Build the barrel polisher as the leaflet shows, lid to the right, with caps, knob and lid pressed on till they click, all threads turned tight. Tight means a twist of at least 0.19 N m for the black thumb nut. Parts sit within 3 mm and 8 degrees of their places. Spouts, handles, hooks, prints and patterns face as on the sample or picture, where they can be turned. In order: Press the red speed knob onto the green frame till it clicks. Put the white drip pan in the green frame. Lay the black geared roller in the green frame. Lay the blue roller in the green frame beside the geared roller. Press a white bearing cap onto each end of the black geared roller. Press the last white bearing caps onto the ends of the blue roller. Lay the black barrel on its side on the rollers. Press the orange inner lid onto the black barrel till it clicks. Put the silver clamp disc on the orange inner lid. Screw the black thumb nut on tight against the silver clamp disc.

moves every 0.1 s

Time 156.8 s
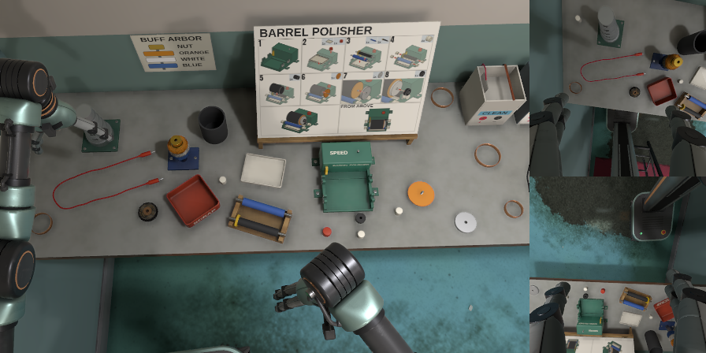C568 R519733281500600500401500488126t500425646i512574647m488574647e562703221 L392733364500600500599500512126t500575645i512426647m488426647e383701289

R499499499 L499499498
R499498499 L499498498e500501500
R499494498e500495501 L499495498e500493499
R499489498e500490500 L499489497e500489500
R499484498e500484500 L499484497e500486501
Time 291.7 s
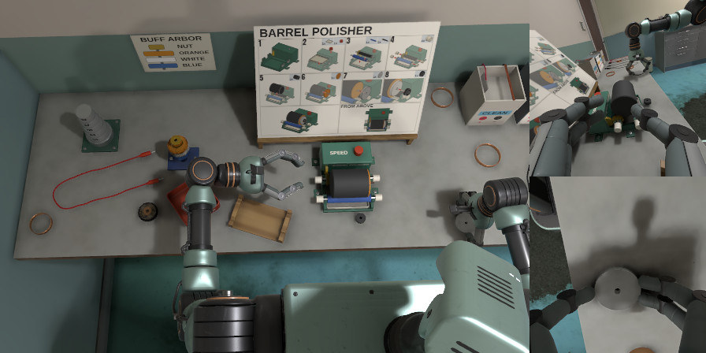C568 R628813339500600500497500600052t500464631i512532631m488532631e635754260 L514775360596525509502529404036t500527645i512473646m488474647e462758275

R500502499t500505505i500497501m500497501
hold
R500504500t500506500i500495497m500495497
Rt500507498m500495497
R500503501
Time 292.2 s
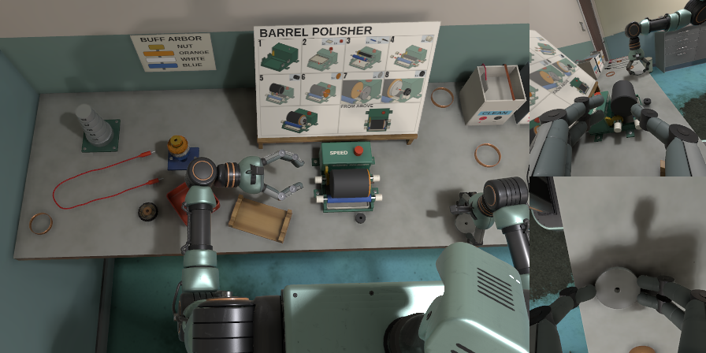C568 R628813339500600499497501600050t500464633i512531631m488531631e635754261 L514775360596525509502529404036t500527645i512473646m488474647e462758275

Rt500507497i500495498m500495498
R500500500i500495499m500495499
R500498499
R500495499
R500490499
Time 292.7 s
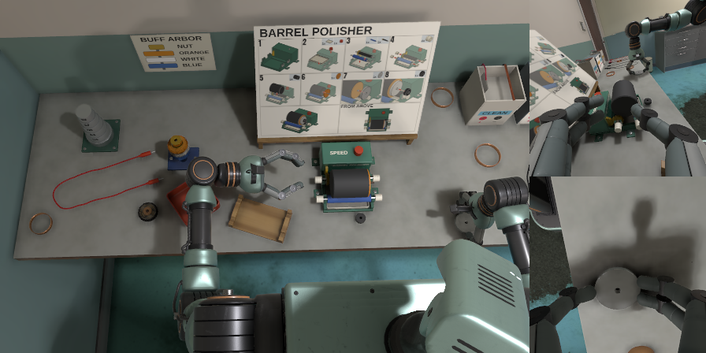C568 R628813339500600500497500600049t500465632i512531631m488531631e636754260 L514775360596525509502529404036t500527645i512473646m488474647e462758275

R500483499 L499499499
R500478499
R500484499
hold
hold
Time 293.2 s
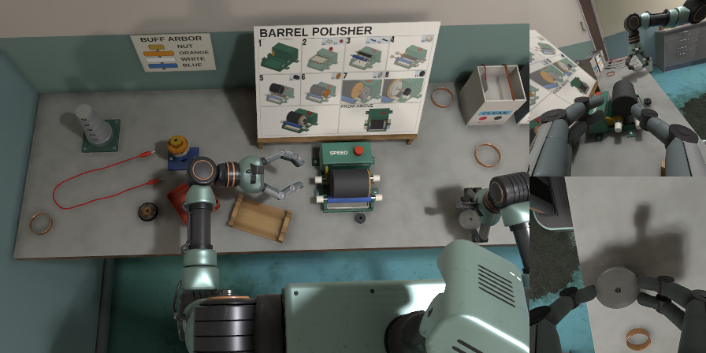C568 R629806339500600500497500600048t500466632i512531631m488531631e640752260 L514775360596525509502529404036t500527645i512473646m488474647e462758275

hold
R495498502501499503500
R491497505501499507500
R486496508502498512500
R481495510503497517500
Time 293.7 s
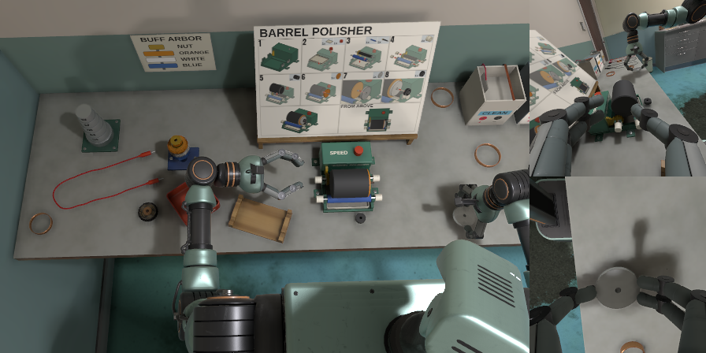C568 R623805342486599502495497600048t500466632i512531631m488531631e641751262 L514775360596525509502529404036t500527645i512473646m488474647e462758275

R478495511503496519500
R478495511503496519500
R478495511503497519500
R478495511504497519500
R478496510504497519500
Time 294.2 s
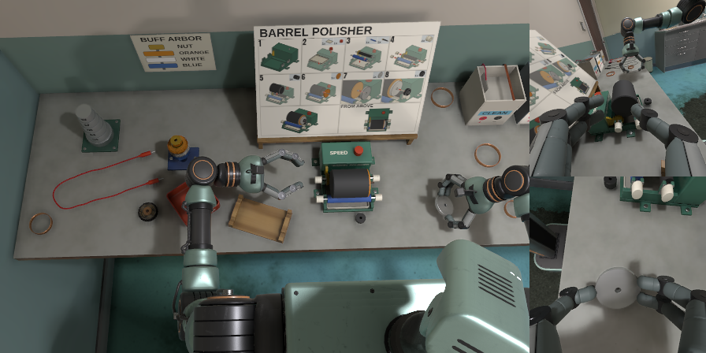C568 R610802349452587506491489599048t500466632i512531631m488531631e643749266 L514775360596525509502529404036t500527645i512473646m488474647e462758275

R478496509504497520500
R478495509504497519500
R478496509504497519500
R478496509504498519500
R478496508504498519500
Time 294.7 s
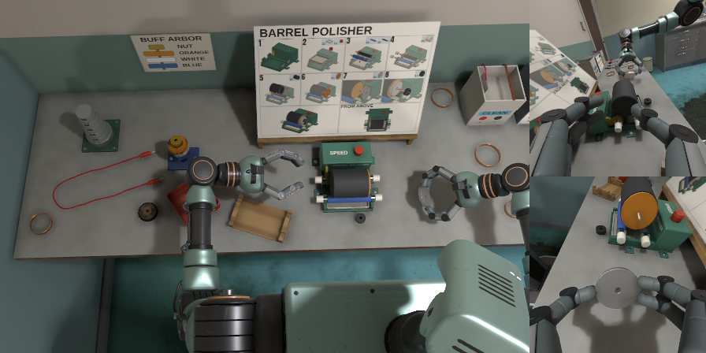C568 R598800354424564508492478597048t500466632i512531631m488531631e639752270 L514775360596525509502529404036t500527645i512473646m488474647e462758275

R477496507504498519500
R477495507504498519500
R477495507504498519500
R477496507504498518500
R476496506505498518500
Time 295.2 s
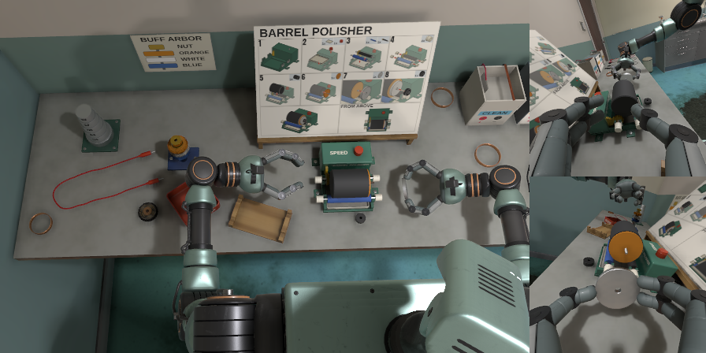C568 R585797359406532508497469595048t500466632i512531631m488531631e630755278 L514775360596525509502529404036t500527645i512473646m488474647e462758275

R474496506505499519500
R474497505504499518500t500507497i500496499
R475497504504499517500
R479497503503499514500
R486498502502499509500
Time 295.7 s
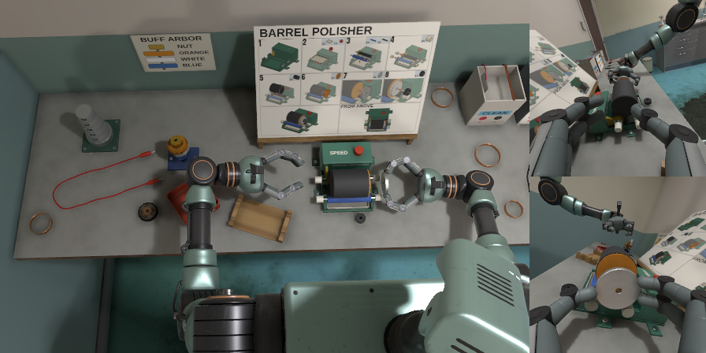C568 R572795362400501507506463593048t500467630i512531632m488531632e619756288 L514775360596525509502529404036t500527645i512473646m488474647e462758275

R493499500
R498499499
R500499499500500500500
hold
hold
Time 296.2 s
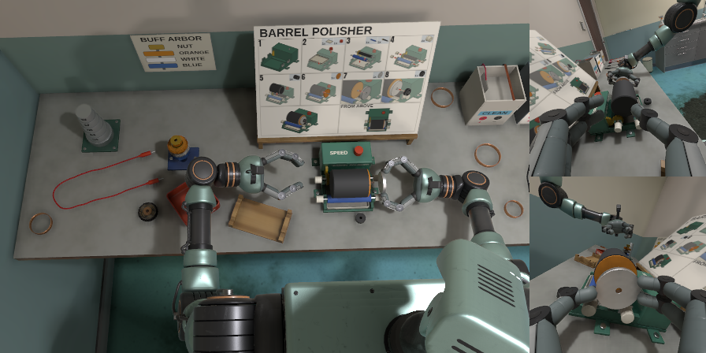C568 R571795362400499507507462592048t500467630i512531632m488531632e618755290 L514775360596525509502529404036t500527645i512473646m488474647e462758275

R499499499500502501500t500505500i500495499m500494498
R498499498500503502500
R496499498500502502500
R494499498500501501500
R492499499500501501500
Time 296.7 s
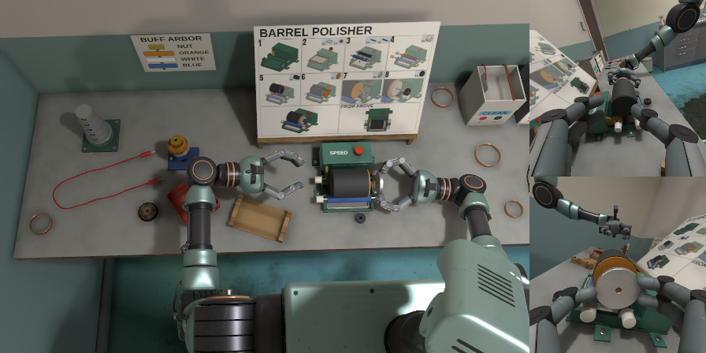C568 R568795362401496510511463592048t500466631i512531632m488531632e617756288 L514775360596525509502529404036t500527645i512473646m488474647e462758275

R491499499
R490499499
R491499498
R492499498
R494499499
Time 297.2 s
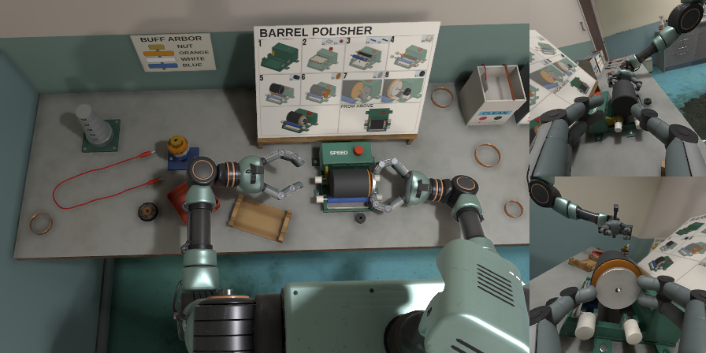C568 R564795362401496511511463592048t500466631i512531632m488531632e614757287 L514775360596525509502529404036t500527645i512473646m488474647e462758275

hold
hold
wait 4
R501499499
hold
hold
